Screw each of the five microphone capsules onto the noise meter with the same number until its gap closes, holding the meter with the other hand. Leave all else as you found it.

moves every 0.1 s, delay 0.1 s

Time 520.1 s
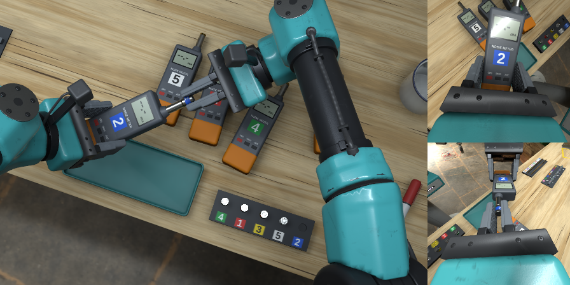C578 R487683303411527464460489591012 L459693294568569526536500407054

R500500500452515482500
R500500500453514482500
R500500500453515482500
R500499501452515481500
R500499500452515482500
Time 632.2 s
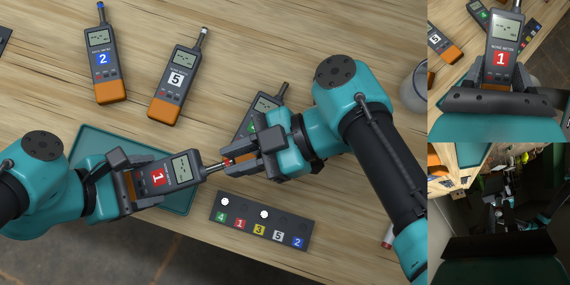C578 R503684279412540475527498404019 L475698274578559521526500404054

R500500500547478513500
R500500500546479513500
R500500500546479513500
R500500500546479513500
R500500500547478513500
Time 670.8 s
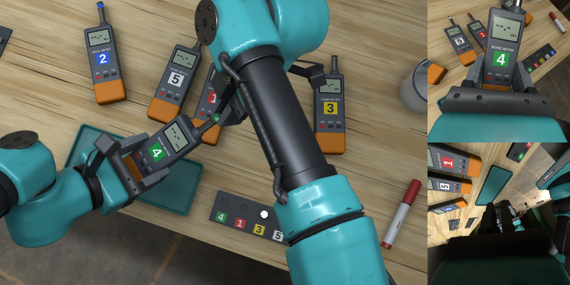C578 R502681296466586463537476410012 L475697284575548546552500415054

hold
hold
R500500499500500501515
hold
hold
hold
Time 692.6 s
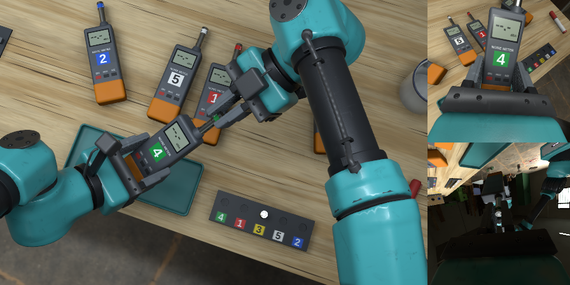C578 R499680295427552455548490413012 L476697284575548545552500414054

R500500500462528476500
R500500501461528476500
R501500501462528477500
R501500500463528477500
R500500500462528477500
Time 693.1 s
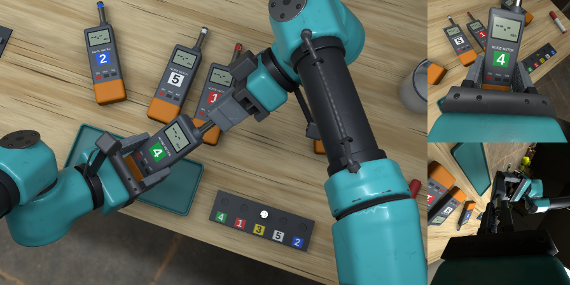C578 R499680295427552455484424437012 L476697284575548545552500414054

R500500500464526478500
R500500500477517486500
R500499500493506495500
hold
hold
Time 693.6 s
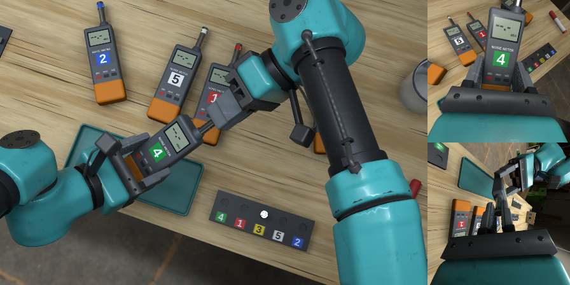C578 R499680295427552455450415482012 L476697284575548545552500414054

R501500501500500500510
R501500501500500500507
R500500500
hold
R500500500503498501500
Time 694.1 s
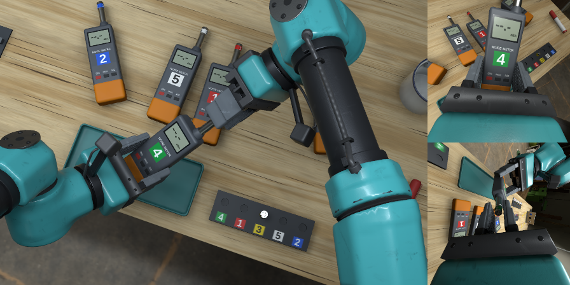C578 R499680295427552455450415482019 L476698284575549545552500414054

R500500500516488509500
R500500500530478518500
R500501500537474523500
R500500500539472524500
R500500500539471523500
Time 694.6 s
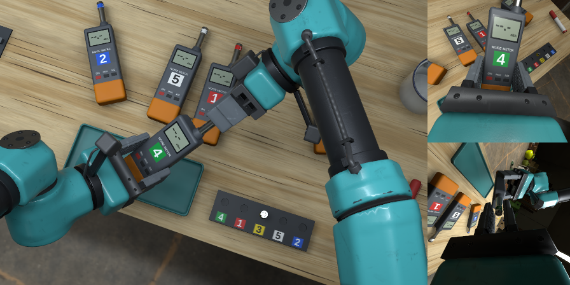C578 R499680295427553456480422441019 L476698284575549545552500414054

R500500500539472523500
R500500500538472523500
R500500500538472523500
R500500500538472523500
R500500500539472524500
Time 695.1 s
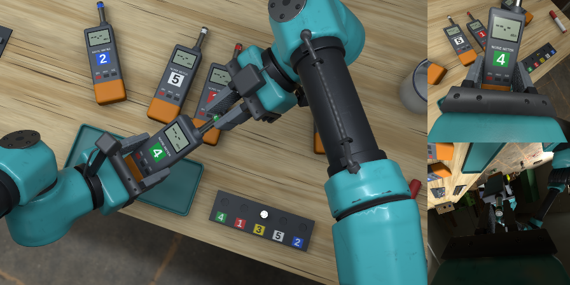C578 R499680295428553455549495413019 L476698284575549545552500414054

R500500500539472524500
R500500500538472523500
R500500500539472523500
R500500500538472523500
R500500500539472523500
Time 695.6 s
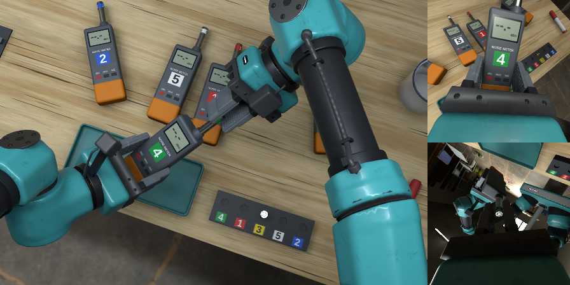C578 R499680295427552456567568471019 L476698284575549545552500414054

R500500500539472523500
R500500500539472523500
R500500500538472523500
R500500500538472523500
R500500500538472523500
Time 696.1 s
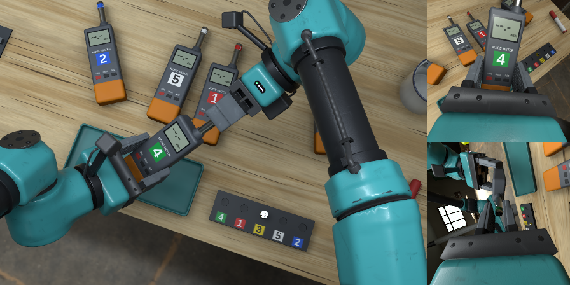C578 R499680295428553455530582549019 L476698284575549545552500414054

R500500500539472523500
R500500500538472523500
R500500500538472523500
R500500500539472524500
R500500500539472524500
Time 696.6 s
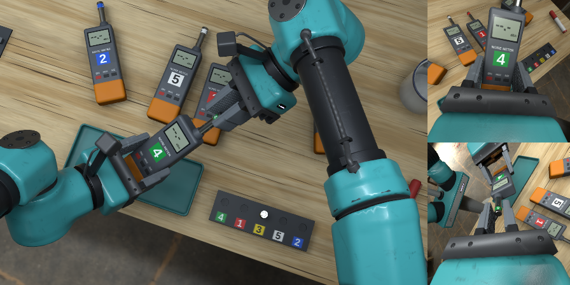C578 R499680295428552455458518589019 L476698284575549545552500414054

R500500500539472523500
R500500500539472523500
R500499500538472523500
R500500500538472523500
R500500500528480517500
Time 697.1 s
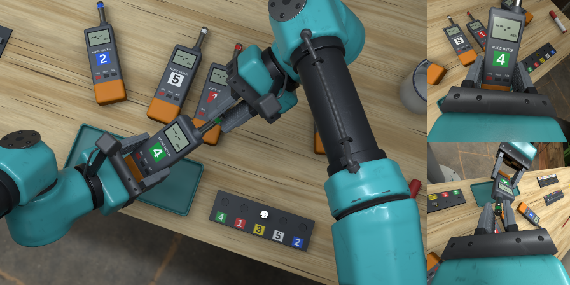C578 R499680295428553455431440541019 L476698284575549545552500414054

R500500500513491508500
R500500500503498502500
R500500500500500500489
R500500500500500500500
hold
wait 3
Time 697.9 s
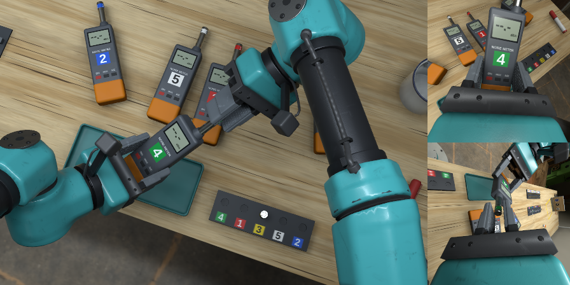C578 R499680295428553455435427519019 L476698284575549545552500414054

hold
hold
hold
R500500500490507494496
R500500500474519485500
R500500500464526478500
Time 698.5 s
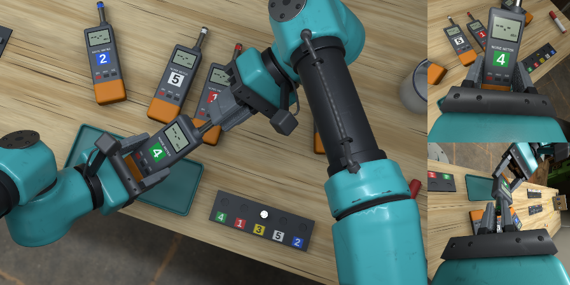C578 R499680295428553455433430526012 L476697284575548545552500414054

R500500500462528477500
R500500500462528477500
R500500500462527477500
R500500500461528476500
R500500500462528477500
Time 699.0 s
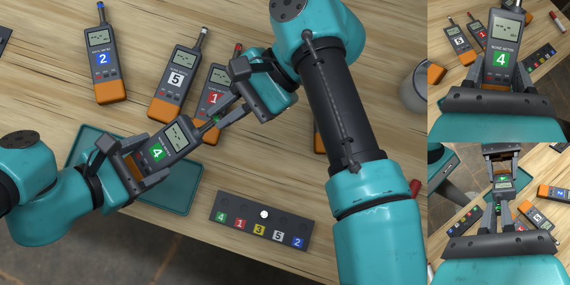C578 R499680295428552455447500585012 L476697284575548545552500414054

R500500500463528477500
R500500500462528477500
R500500500461528477500
R500500500461528477500
R500500501461528476500
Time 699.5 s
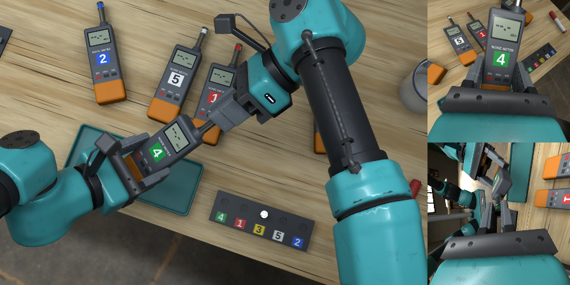C578 R499680295428552455509571569012 L476697284575548545552500414054

R500500501461528476500
R500500500462528477500
R500500500462528477500
R500500500462528476500
R500500501461529476500
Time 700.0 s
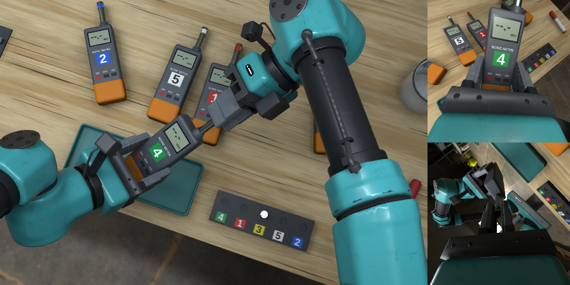C578 R499680295428552455562578491012 L476697284575548545552500414054

R500500500461529476500
R500500500462528477500
R500500500462528476500
R500500500462528477500
R500500500461528477500
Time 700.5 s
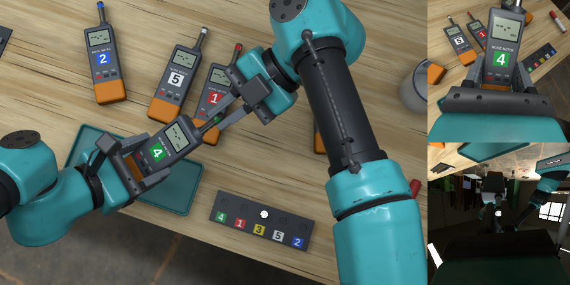C578 R499680295428552455559513420012 L476698284575549545552500414054

R500500500461528476500
R500500501461528476500
R500500500462528477500
R500500500462528477500
R500500500462528477500
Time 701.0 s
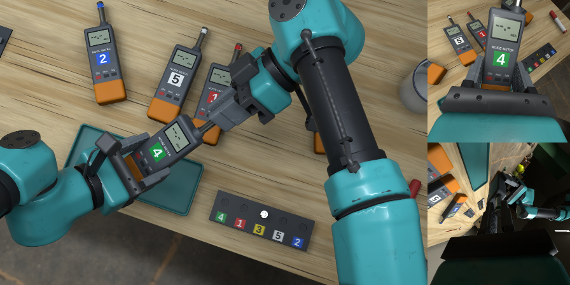C578 R499680295428552455502436423012 L476698284575549545552500414054

R500500501462528477500
R500500500466525479500
R500500500481514488500
R500500500495504496500
hold
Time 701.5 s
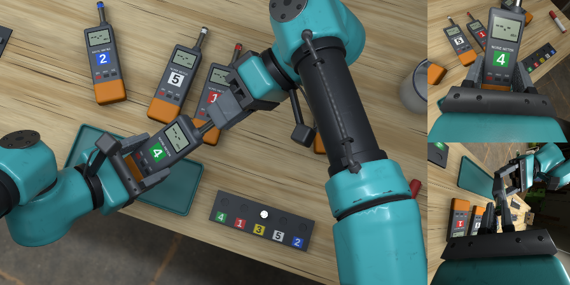C578 R499680295427552455451415481012 L476697284575548545552500414054

hold
R500500500500500500510
R500500500500500500507
hold
hold
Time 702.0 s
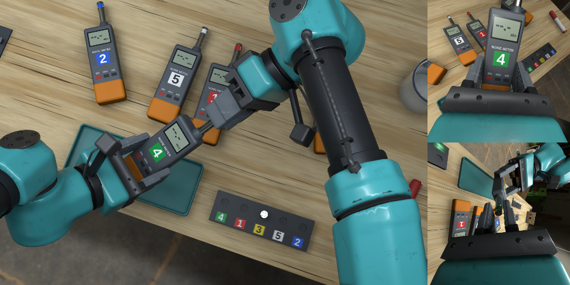C578 R499680295427552455450415482019 L476698284575548545552500414054

R500500500505497503500
R500500500519486511500
R501500500533476519500
R500500500538472523500
R500500500539472524500
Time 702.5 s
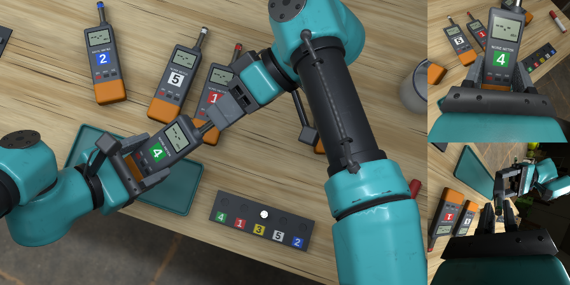C578 R499680295428553455470418452019 L476698284575549545552500414054

R500500500538473523500
R500499500539472523500
R500500500539472523500
R500500500539471524500
R500500500538472523500
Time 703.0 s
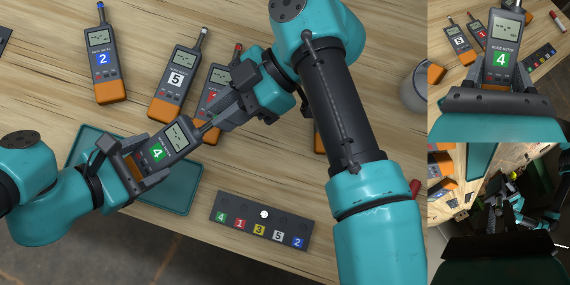C578 R499680295428553456536474410019 L476698284575549545552500414054

R500500500538472523500
R500500500538472523500
R500500500539472524500
R500500500539472523500
R500500500538472523500
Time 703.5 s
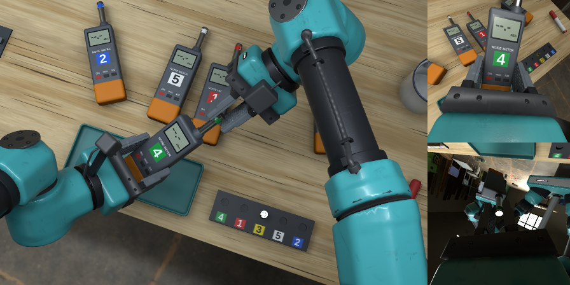C578 R499680295427552455569554452019 L476698284575549545552500414054

R500500500538472523500
R500500500538472523500
R500500500539472524500
R500501500539472524500
R501500500539472523500
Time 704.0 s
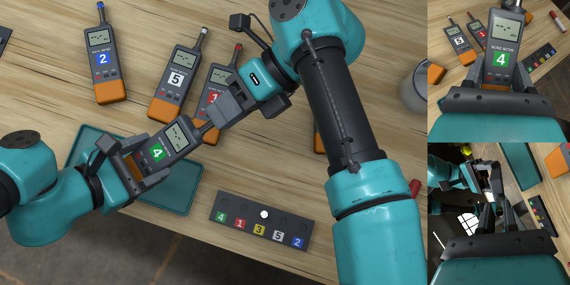C578 R499680295427552455538585537019 L476698284575549545552500414054

R500499500539472523500
R500500500539472523500
R500500500539472523500
R500500500539472524500
R500500500538472523500
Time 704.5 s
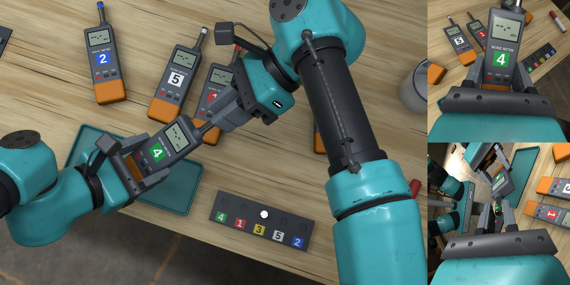C578 R499680295428553455473538588019 L476698284575549545552500414054

R500500500539472523500
R499500500539472523500
R500500500539472524500
R500500500534475521500
R501500500519486512500
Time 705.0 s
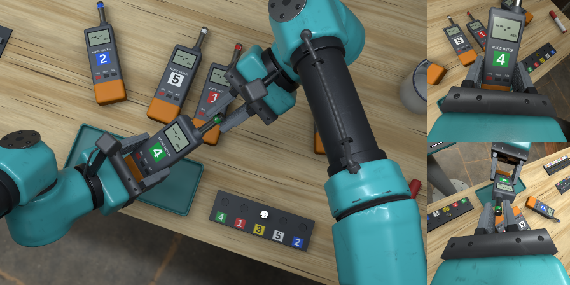C578 R499680295428552455432456559019 L476698284575549545552500414054

hold
R500500500501500500500
R499500500500500500481
R500500500500500500500
hold
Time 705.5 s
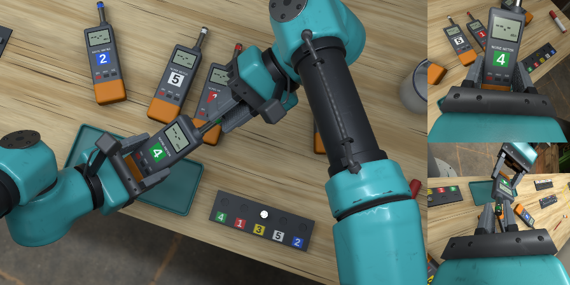C578 R499680295427552455431440542018 L476697284575549545552500414054

hold
R500500500495503497500
R500500500481514488500
R500500500468524480500
R500500500463527477500
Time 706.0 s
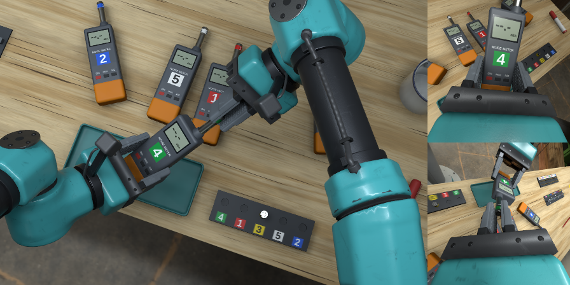C578 R499680295428552455431447549012 L476698284575548545552500414054

R500500500462527477500
R500500500461528477500
R500500500462528477500
R500500500462528476500
R500500500461528476500
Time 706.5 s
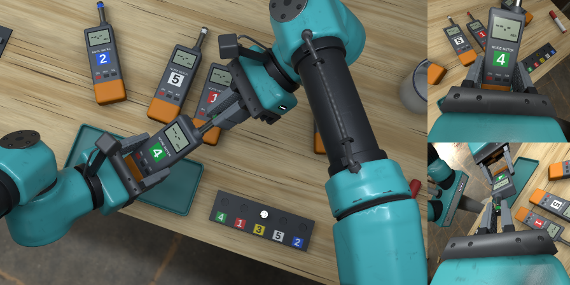C578 R499680295427552455468532589012 L476698284575548545552500414054

R500500501462528477500
R500500501461528477500
R500500500462528477500
R500500500462528476500
R500500500461528476500
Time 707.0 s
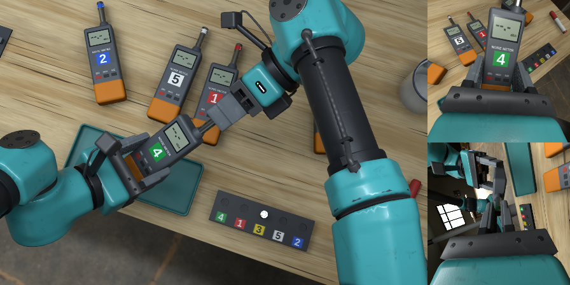C578 R499680295428552455534584543012 L476698284575548545552500414054

R500500501461528476500
R500500500462528476500
R500500500462529476500
R500500500463528477500
R500500500462528477500
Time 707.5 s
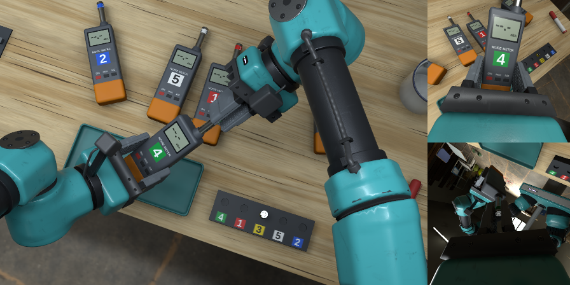C578 R499680295427552455569558456012 L476698284575548545552500414054

R500500500461528476500
R500500501461528476500
R500500501462528477500
R500500500461529476500
R500500500462528476500
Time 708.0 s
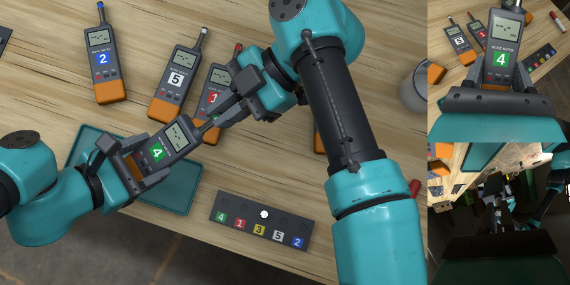C578 R499680295427552455540479411012 L476698284575548545552500415054

R500500500461528476500
R500500500462528477500
R500500500462529476500
R500500500462528476500
R500500500465525479500
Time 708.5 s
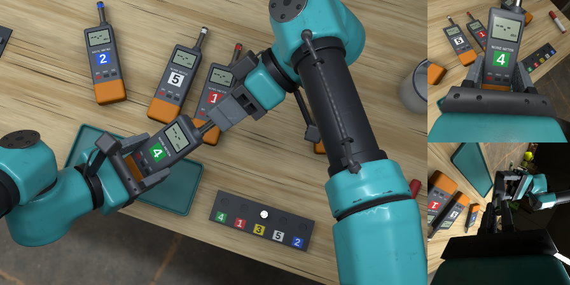C578 R499680295428553455475420446012 L476698284575548545551500414054

R500500500480515488500
hold
hold
R500500500500500500513
hold
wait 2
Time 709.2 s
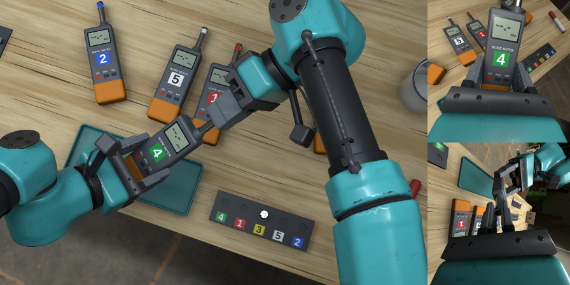C578 R499680295427552456450415482012 L476697284575548545551500414054

hold
hold
R501500501
R509495505
R519488511502499500500
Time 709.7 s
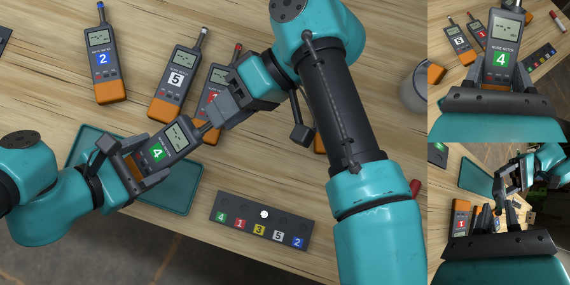C578 R499680295427552456450415482025 L476698284575549545552500414054

R524491511511496501500
R523500507521491502540
R521508504529487502540 L504497501497499503500
R519513502534484502540 L509494503493497508500
R519515500536481500535 L512491504492496511500
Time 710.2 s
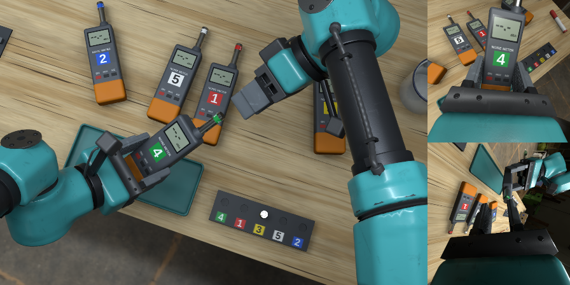C578 R509678300430560461455421459032 L476698284575549545552500414054

R520516499537478498500 L510492504493496509500
R521517500538476496500 L508493503495496508500
R521517500537474495500 L507493503495497507500
R521516500536473492500 L508493502495497507500
R522516500535471490500 L508494503495497507500
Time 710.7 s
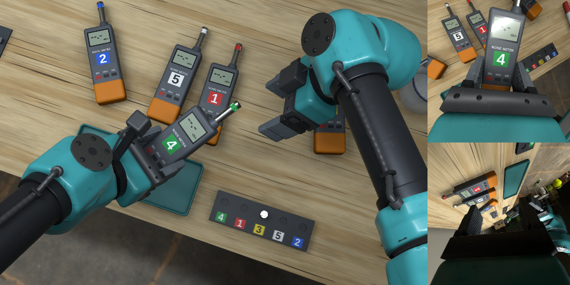C578 R521687300443581487487475404071 L481694285562567541557497418054

R522515500533470487500 L508494503496497507500
R521516500530470485500 L508494503496496507500
R520514500527471484500 L509493502495496507500
R519514500524473484500 L512494502494496509500
R517512500521475484500 L513495503493495510500
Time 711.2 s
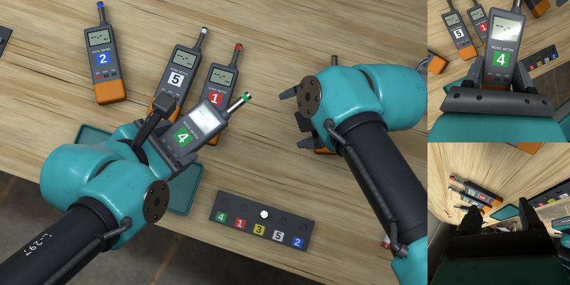C578 R533696300464592514542529414071 L485691287549579537563498422054

R518513500520474481500 L520503506495492508500
R520514500520471477500 L527513510496489505500
R518512500517474479500 L529518510498489502500
R513509500512481484500 L524517508499491501500
R511507500509484485500 L521516507500492500500
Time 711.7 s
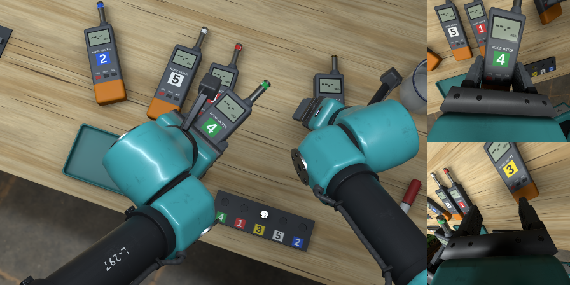C578 R542703300483593534584532455071 L495693291533588535573500432054

R510507500508485486500 L519516507500493499500
R509509499507487488500 L524520508500491499500
R507511499505490490500 L530525511500489499500
R507512500504491490500 L528530510500490499500
R507512500505491490500 L520535507501492499500
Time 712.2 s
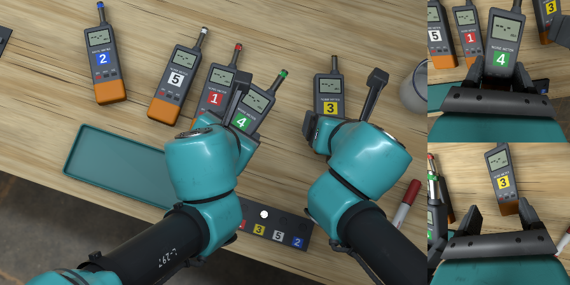C578 R548708300496589546599511487071 L509705296525588540585500447054

R506510500504492492500 L512537504501495500500
L505536502
L500527501
R500500500 L498516500
L499508500
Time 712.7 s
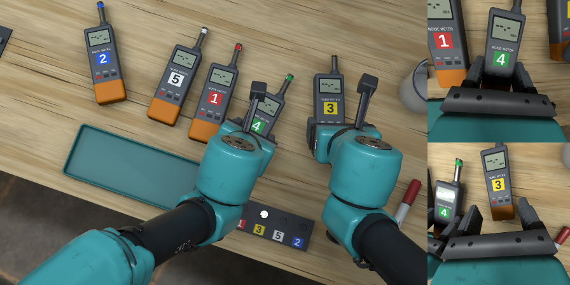C578 R550712300501587550600500498071 L515723298522587543589501454054

L500503500
hold
L499501499499500500500
hold
hold
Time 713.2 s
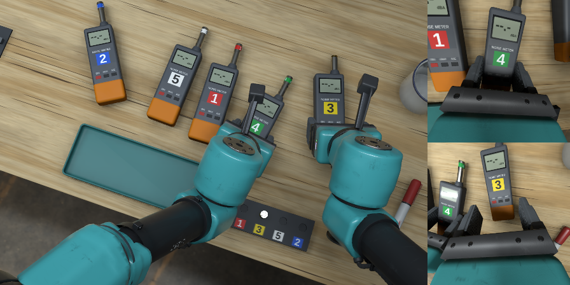C578 R550712300501587550600500498071 L515725298522587544589500453054

L500501500499500500511
hold
hold
hold
L497490494
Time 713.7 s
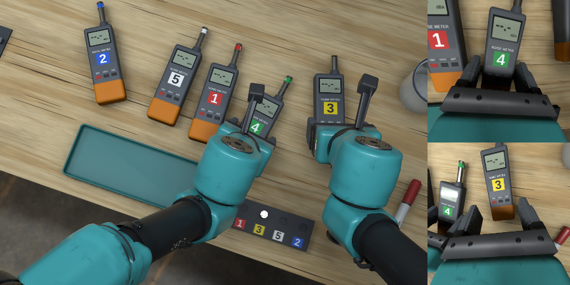C578 R550712300501587550600500498071 L515725298523587543588500453065

L492470485500501500500
L491464480500504501500
L495476482499509502500
L498488485498513503460
L498490486498514503460
